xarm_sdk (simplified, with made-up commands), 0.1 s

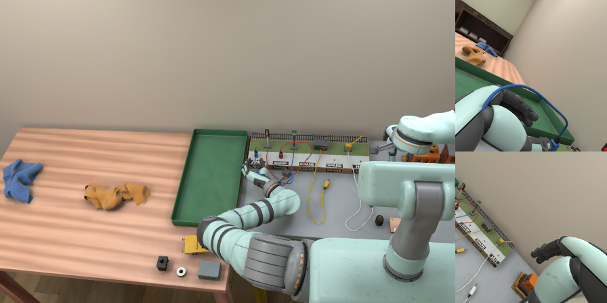R 403 -40 327, 0 0 -100, 100 0 0, 81, tips 13 -10 103, 18 89 104, 3 90 105. L 565 330 71, 98 8 -17, 7 -100 -5, 27, tips 13 -20 105, 16 -59 106, 4 -59 105. Camera -347 192 1236, 62 16 -77, 11 -99 -11
right.set_servo_cartesian([402.9, -40.3, 327.2, -179.8, 0.2, 90.0])
right.set_gripper_position(850)
right.move_thumb(12.6, -10.3, 103.3)
right.move_index(17.8, 89.0, 104.3)
right.move_middle(3.4, 89.6, 105.3)
left.set_servo_cartesian([564.9, 330.2, 70.6, -161.8, -79.9, -13.7])
left.set_gripper_position(281)
left.move_thumb(13.0, -19.6, 104.8)
left.move_index(15.7, -58.9, 105.6)
left.move_middle(3.6, -58.8, 105.2)

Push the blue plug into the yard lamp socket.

right.set_servo_cartesian([403.0, -40.2, 327.2, -179.9, 0.2, 90.0])
left.set_servo_cartesian([541.8, 330.9, 89.3, -133.3, -77.7, -47.2])
left.set_gripper_position(286)
left.move_thumb(13.4, -19.1, 104.7)
left.move_index(17.2, -58.6, 105.6)
left.move_middle(3.7, -59.4, 105.1)
